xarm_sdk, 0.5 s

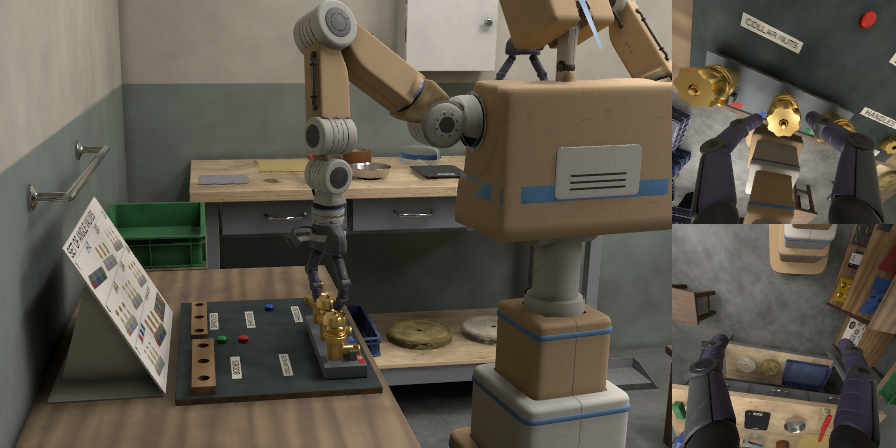R 393 -114 452, 0 0 -100, 0 100 0, 126, tips 0 -74 146, 0 74 147. L -67 534 116, 0 0 -100, 96 29 0, 50, tips 0 34 146, 0 -33 146. Base. Camera -1484 967 609, 93 -29 -23, -30 -95 1
right.set_servo_cartesian([393.0, -113.6, 452.1, -179.8, -0.1, 180.0])
right.set_gripper_position(850)
right.move_thumb(0.0, -74.4, 146.1)
right.move_index(0.0, 73.6, 146.7)
left.set_servo_cartesian([-67.5, 534.2, 115.7, 180.0, 0.0, 107.0])
left.set_gripper_position(338)
left.move_thumb(0.0, 33.6, 145.5)
left.move_index(0.0, -33.1, 146.5)
base.move(0.0, 0.0, 0.0)

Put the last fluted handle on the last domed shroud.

right.set_servo_cartesian([392.8, -114.1, 452.0, -179.8, -0.1, 180.0])
left.set_servo_cartesian([-28.1, 535.3, 155.0, 180.0, -0.1, 106.5])
left.set_gripper_position(362)
left.move_thumb(0.0, 35.4, 145.6)
left.move_index(0.0, -34.3, 146.5)
base.move(0.1, 0.0, 0.0)
